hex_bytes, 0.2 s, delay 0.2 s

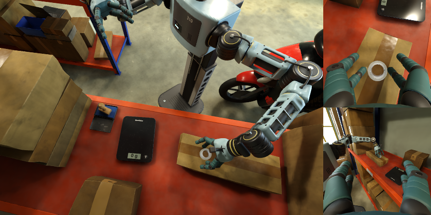R -178 428 540, 65 17 -74, -75 -1 -66, 112, tips 19 -66 131, 19 66 131, -19 66 131, -19 -66 131. L 172 667 74, -54 84 -6, -10 0 99, 81, tips 19 50 132, 19 -47 132, -19 -33 133, -19 33 133. Camera 771, 0 92 39, 100 0 0

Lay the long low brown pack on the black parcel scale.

8008008008008008000008008008008008008008008008008008008007487B77227617798F90008008008008008008008007D97EC8008227EC
